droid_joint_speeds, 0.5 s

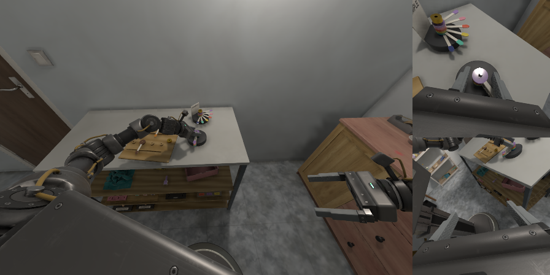R joints 52 65 -39 131 -62 28 -95, 381 -202 247, -6 83 -56, 97 -9 -24, 110. L joints 40 47 -41 94 -43 -24 -115, 659 298 72, 68 -36 -64, -51 -86 -5, 48. Torso joints 752. Camera 125 29 630, 65 25 -72, 36 -93 0

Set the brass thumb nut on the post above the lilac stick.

[0.00, 0.00, 0.00, 0.00, 0.00, 0.00, 0.00, 0.00, 0.02, 0.07, 0.03, 0.08, -0.09, 0.01, 0.10, 0.61, 0.000]
